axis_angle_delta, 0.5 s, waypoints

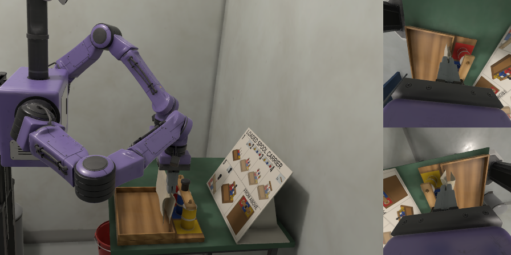R 473 -241 980, 0 0 -100, -100 -2 0, 2. L 469 -14 978, 0 0 -100, 100 1 0, 3. Base. Camera 250 -1333 1569, 22 92 -32, 97 -20 10

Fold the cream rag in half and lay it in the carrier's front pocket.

right position: -4.1 -0.1 -6.0; rotation: -0.26 -0.61 -0.75 0.3; gripper: 0.2
left position: -4.1 0.0 -5.9; rotation: 0.41 -0.83 0.38 0.6; gripper: 0.5
